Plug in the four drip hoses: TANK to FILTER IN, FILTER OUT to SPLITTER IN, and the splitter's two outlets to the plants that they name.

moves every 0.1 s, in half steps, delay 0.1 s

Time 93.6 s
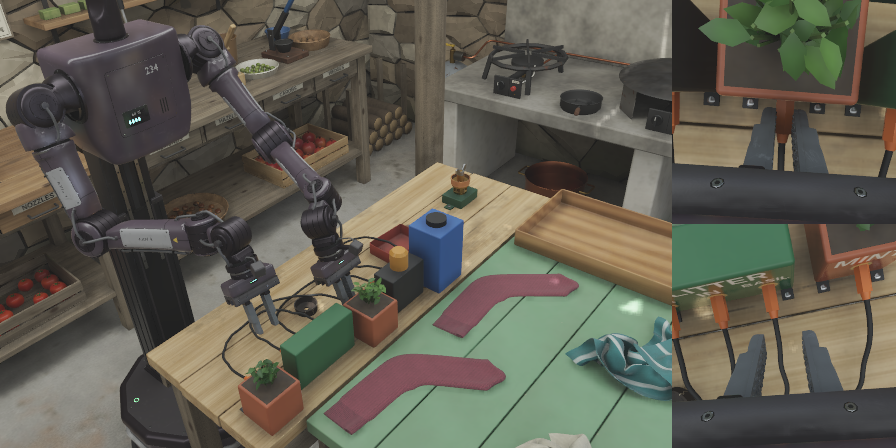C533 R440723503524592470421500438029e345686549 L486738534527594477431502428013e442674627

R454468518499532502500 L496496500494500498500
R451468520499532502500 L489496506
R457472517500526500500 L489496506e504502512
R466476515500518500500
R481484510500510500500
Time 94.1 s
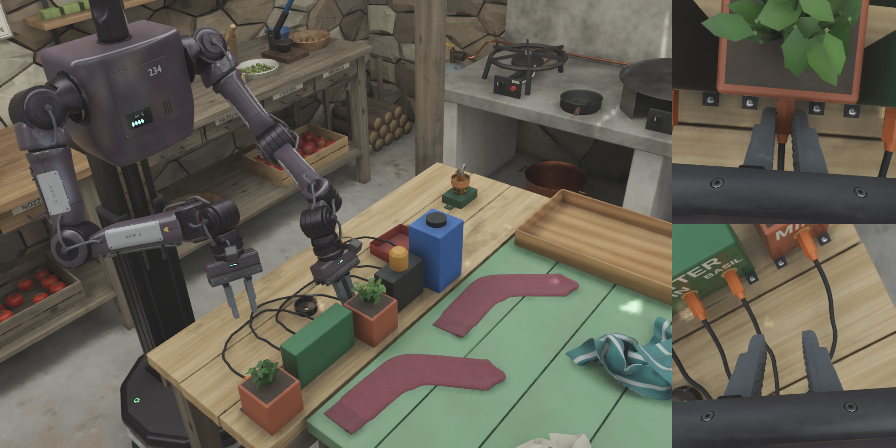C533 R430716507515593465408500461029e336685540 L486738534528593475431500427013e442676631

hold
hold
L489496506
R495498502
hold
L497496503500500500500
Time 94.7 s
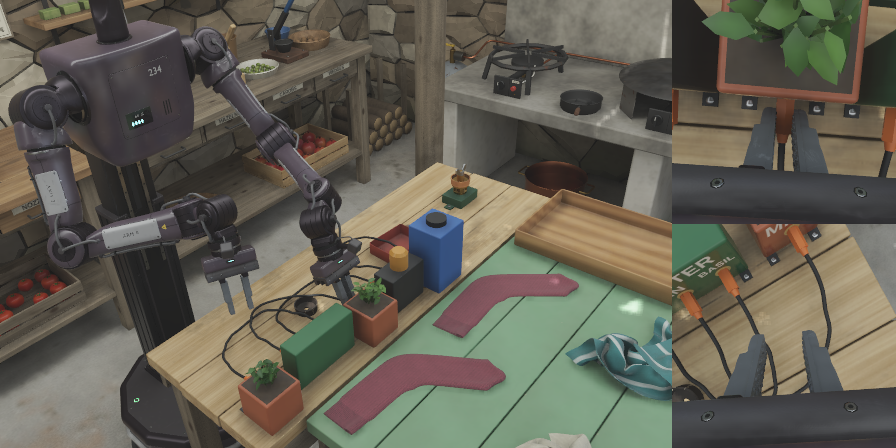C533 R428715507513593465407500464029e334685538 L486738534528592474431500427013e442676631

hold
hold
hold
L499498502
hold
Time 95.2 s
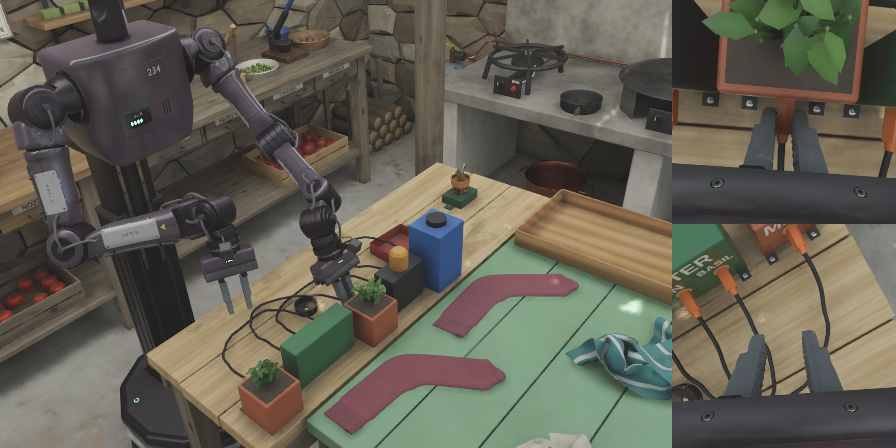C533 R428715508513593465407500464029e334685539 L486738534528592474431500427013e442676631

hold
hold
L499498502500500500523
hold
hold
hold
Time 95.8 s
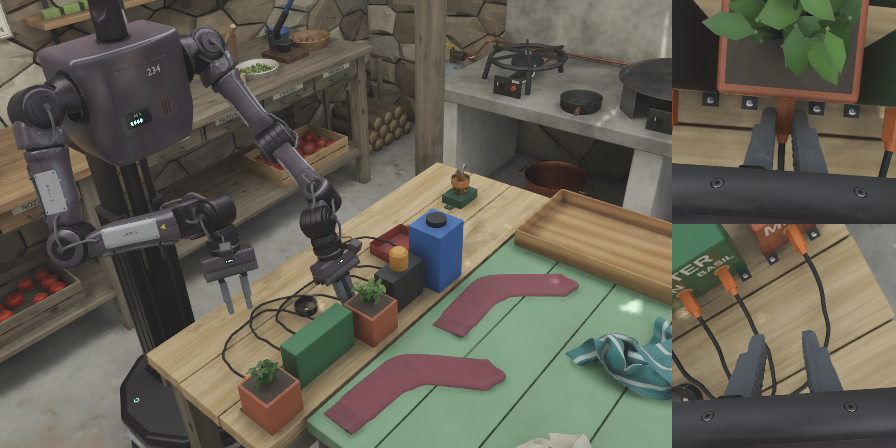C533 R428715508513593465407500464029e335685539 L486738534528593474431500427013e442676630

hold
hold
L494494504
R496496505 L485480511
R493494508500498500500 L476462518
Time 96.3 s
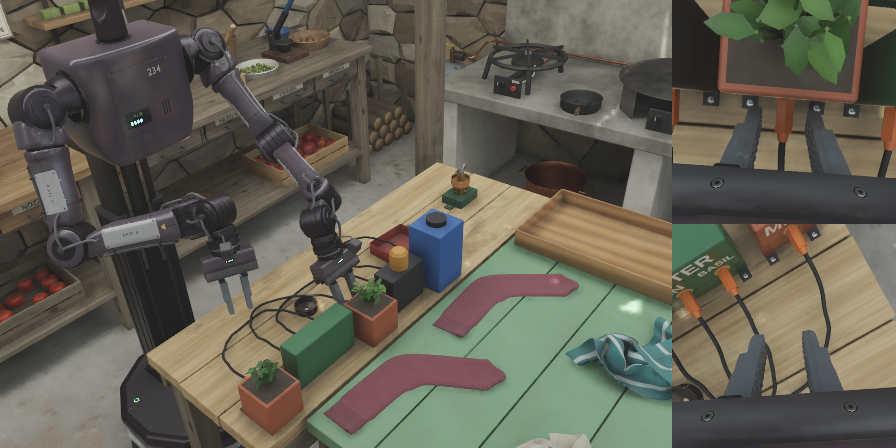C533 R428715508513593465407500464029e335685539 L486737534528593474431500427036e442676631

R487492510498496499500 L469444529500498500500
R484492513498492499500 L466434543500494500500
R483490515499484497500 L458436559499490497500
R484490518497480497500 L451440569499488497500
R484490518494478498500 L448442576499486497500
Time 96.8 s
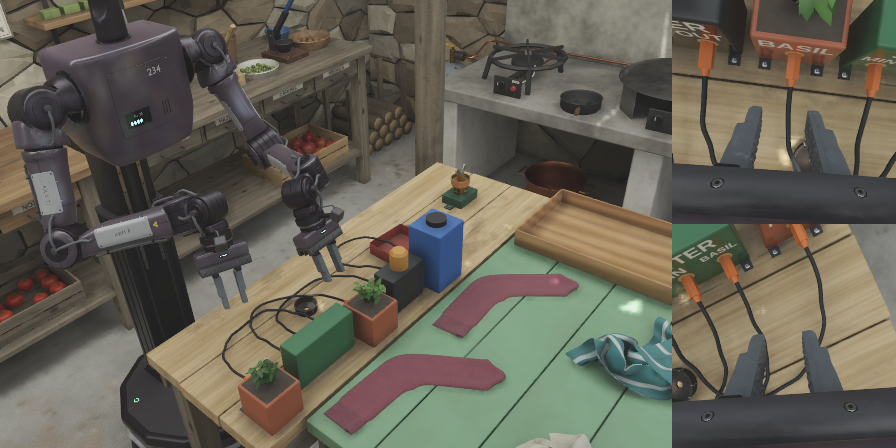C533 R425713511518592465410501456029e330686539 L477722546530592475435500424036e434683638

R485490516494476498500 L451446575499484497500
R489492513496480499500 L460458564499486497500
R492494510498486499500 L469470546499490497500
L484484524
R499498502
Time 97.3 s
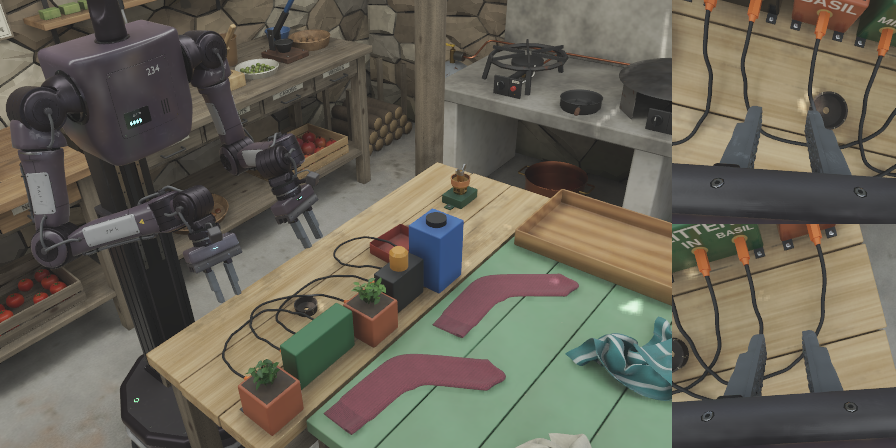C533 R422711514525591466420500441029e323687543 L466710562535591476444500417036e414690646

R499500502500500500500
L497498501
R497498501 L497498503
hold
hold
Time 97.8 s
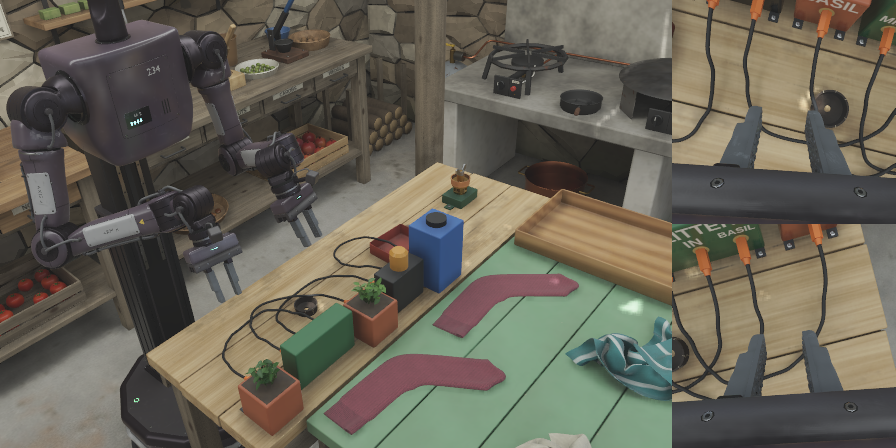C533 R422711514525591466420500440029e323687543 L466710562535591477444500417036e413691646

hold
hold
hold
hold
hold
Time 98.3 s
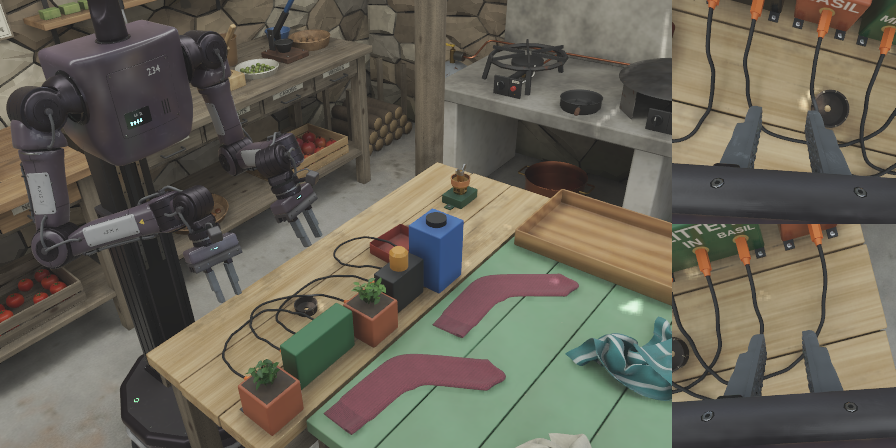C533 R422711514525591466420500441029e323687544 L466710562535591477444500417036e413691646

hold
hold
hold
hold
hold
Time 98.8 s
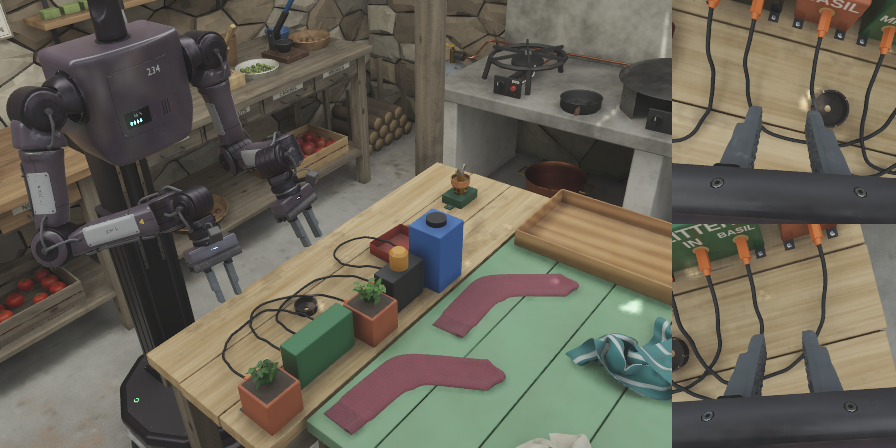C533 R422711514525591466420500441029e323687544 L466710562535591477444500417036e413691646

done
